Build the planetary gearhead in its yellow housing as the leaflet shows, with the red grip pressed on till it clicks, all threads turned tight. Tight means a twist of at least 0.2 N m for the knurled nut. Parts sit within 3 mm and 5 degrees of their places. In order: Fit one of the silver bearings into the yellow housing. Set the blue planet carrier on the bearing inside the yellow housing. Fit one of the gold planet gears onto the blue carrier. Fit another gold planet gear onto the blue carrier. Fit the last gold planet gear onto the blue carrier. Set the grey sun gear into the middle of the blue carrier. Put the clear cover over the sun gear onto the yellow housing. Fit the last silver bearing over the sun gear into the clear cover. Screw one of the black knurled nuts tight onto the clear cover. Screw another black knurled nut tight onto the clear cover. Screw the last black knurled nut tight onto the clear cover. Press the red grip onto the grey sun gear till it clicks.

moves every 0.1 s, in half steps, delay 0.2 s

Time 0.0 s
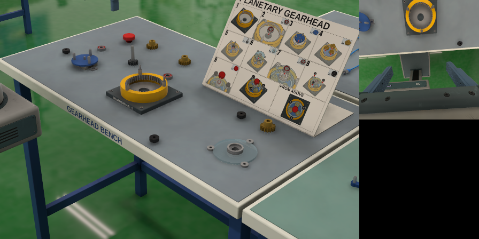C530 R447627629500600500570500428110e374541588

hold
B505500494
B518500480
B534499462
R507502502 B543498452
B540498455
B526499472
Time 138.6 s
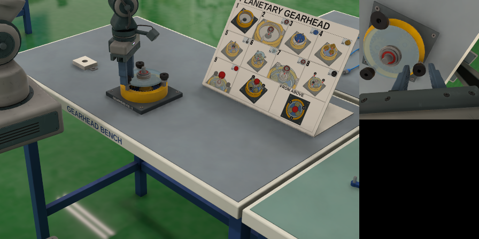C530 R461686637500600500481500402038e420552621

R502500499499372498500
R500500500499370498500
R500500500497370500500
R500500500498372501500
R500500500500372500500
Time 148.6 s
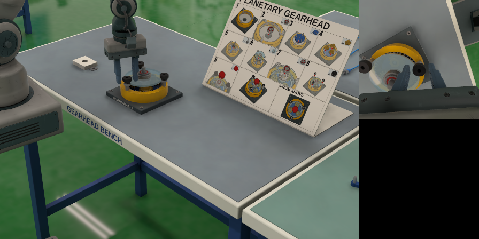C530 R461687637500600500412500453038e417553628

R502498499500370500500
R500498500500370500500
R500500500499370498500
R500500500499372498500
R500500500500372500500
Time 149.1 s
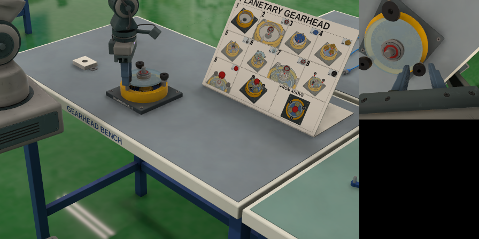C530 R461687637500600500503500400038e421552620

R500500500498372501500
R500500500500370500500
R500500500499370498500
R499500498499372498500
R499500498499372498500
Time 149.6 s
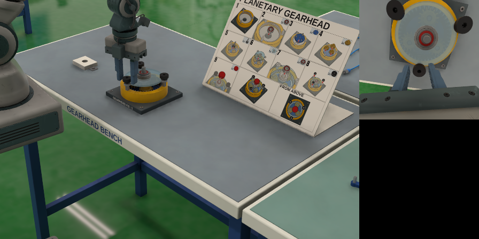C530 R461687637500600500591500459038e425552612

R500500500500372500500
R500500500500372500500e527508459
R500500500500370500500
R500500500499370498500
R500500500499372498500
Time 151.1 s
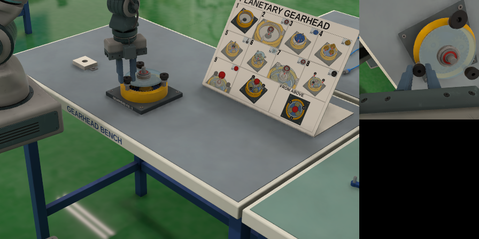C530 R461687637500600500598500518025e429552607

R500500500500630500500
R499500498500628500500
R499500498501628502500
R499500498503630500500
R499500498503630500500
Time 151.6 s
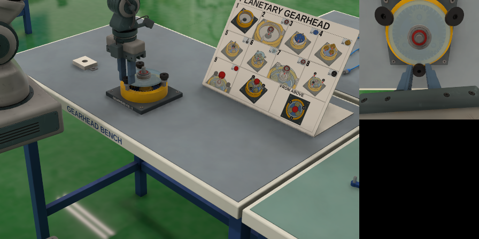C530 R461687637500600500568500426025e425552613

R497500500501630502500
R498500501501628502500
R498500501501628502500
R498500501503628500500
R498500501503630500500
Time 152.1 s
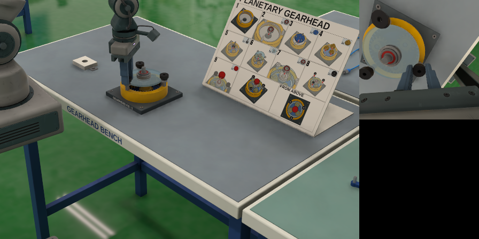C530 R461687637500600499464499407025e421552621

R498500501503630500500
R498500501502630499500
R500500503502628499500
R500500503502628499500
R500500503502620499500
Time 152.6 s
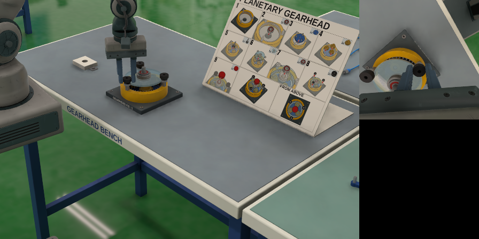C530 R461687637500600500400499492025e416553630

R501500502502580499500
R501500502502534499500
hold
hold
R501500502499448498513
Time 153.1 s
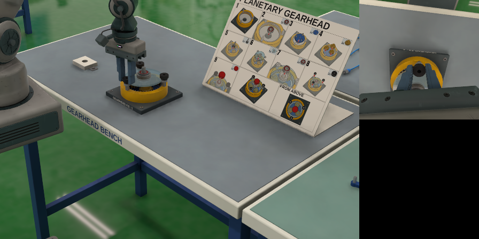C530 R461687637499600500418500558025e413555637

R501500502499398498500
R501500502500370500500
R502500499500370500500
R500500500500370500500
R500500500500370500500
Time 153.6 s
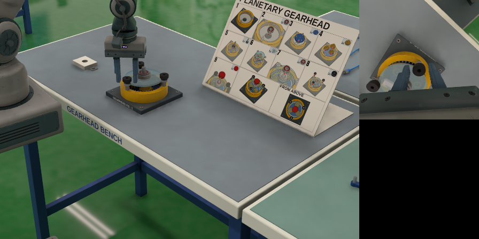C530 R461687637500600500400500496038e415554632

R499500498500372500500
R499500498500372500500
R500500500500372500500
R501498502500370500500
R500500500500370500500
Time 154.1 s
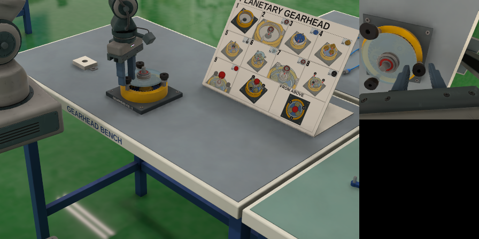C530 R461687637500600500470500405038e420552622

R500500500500370500500
R499500498499372498500
R500500500499372498500
R500500500499372498500
R500500500498370501500
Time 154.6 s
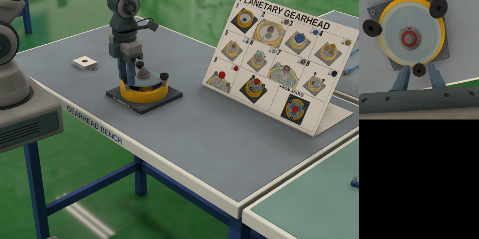C530 R461687637500600500565500424038e424552615

R500500500498370501500
R500500500500372500500
R500500500500372500500
R499500498500372500500
R500500500499370498500
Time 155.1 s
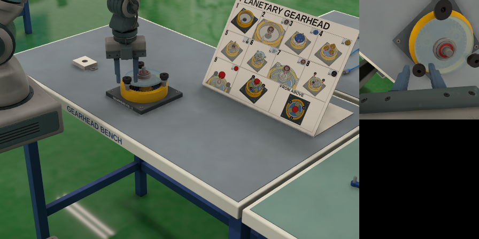C530 R461687637500600500594500535038e429553606

R500500500500372500500
R500500500500372500500
R502500499500388500462
R500500500502470499500
R500500500500562500500
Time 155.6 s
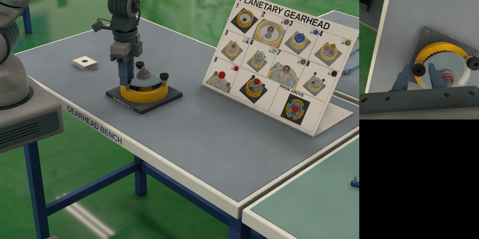C530 R461687637500600500513500599033e434555597

R500500500500618500500
R500500500500630500500
R498500501500630500500
R498500501502630499500
R498500501503630500500
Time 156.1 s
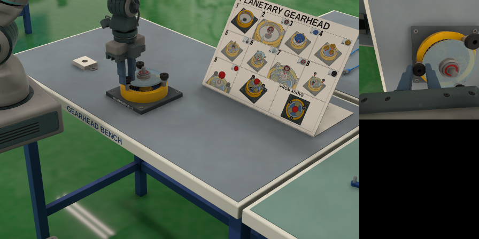C530 R461687637500600500574500567025e431553602

R500500500503630500500
R500500500502628499500
R500500500500628500500
R501500502500630500500
R501500502500630500500
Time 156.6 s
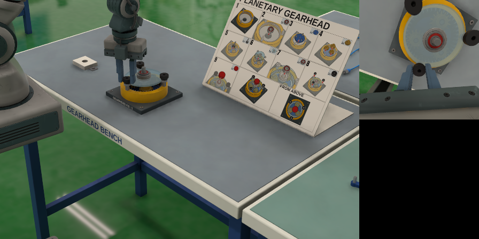C530 R461687637500600500593500463025e427552611

R501500502500628500500
R501500502503628500500
R501500502503630500500
R501500502503630500500
R500500500503630500500
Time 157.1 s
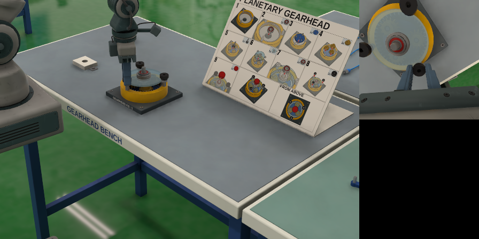C530 R461687637500600500507500400025e422552619

R500500500502628499500
R500500500502628499500
R500500500502628499500e485504524
R500500500502630499500
R500500500502630499500
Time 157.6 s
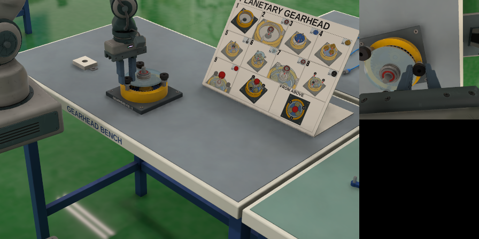C530 R461687637500600499414499450025e418553627

R500500500502630499500
R500500500500622500500
R500500500500582500500
hold
hold
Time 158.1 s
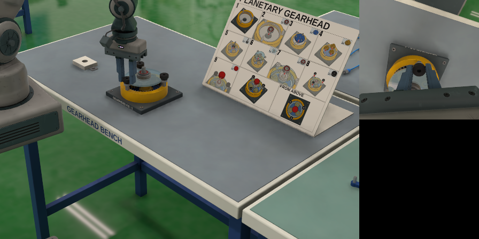C530 R461687637500600500416500554025e413555636

R499500498500504500500
hold
R499500498500502500500
R499500498500502500513
hold
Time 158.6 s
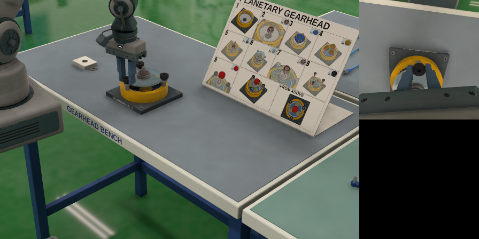C530 R461687637500600500418500557025e413555636

hold
hold
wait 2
R500480503
R497460510500494500500
R483448538500466500500
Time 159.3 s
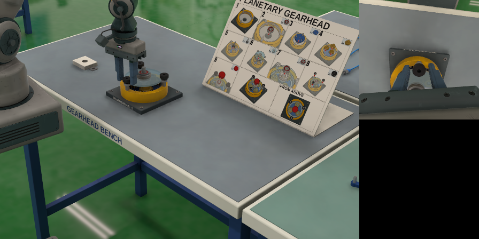C530 R461687637500600500418500558038e413555636

R470454570500434500500
R461468597500406500500
R459484611500392500500
R458496620500386500500
R460504629500388500522
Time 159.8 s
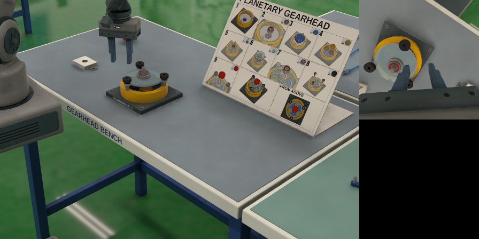C530 R456677652500600500401500513038e404551633

R463508633500394500500
R469512634500400500500
R474514635500402500500
R480518636500404500500
R488520637500404500500
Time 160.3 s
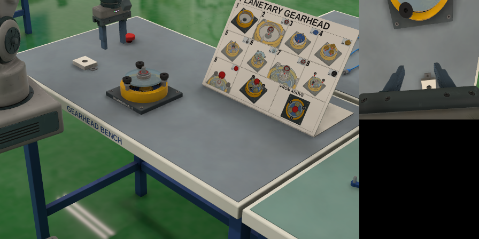C530 R448679684500600499431500428060e403555642

R494522635501404502500
R502524634503400500500
R506526634502398499500
R510528633502392499500
R514528628500390500500
